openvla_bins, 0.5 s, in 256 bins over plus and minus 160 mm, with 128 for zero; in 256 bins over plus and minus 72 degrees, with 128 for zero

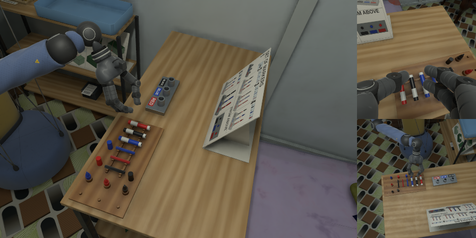R -167 -53 933, 43 81 41, -58 59 -56, 27, tips 0 -25 177, 15 24 178, -15 24 178. Base. Camera 886, 8 -65 -76

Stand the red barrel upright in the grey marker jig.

132 132 149 130 116 133 45 128 128 128 128 128 128 128 128 128 128 128 128
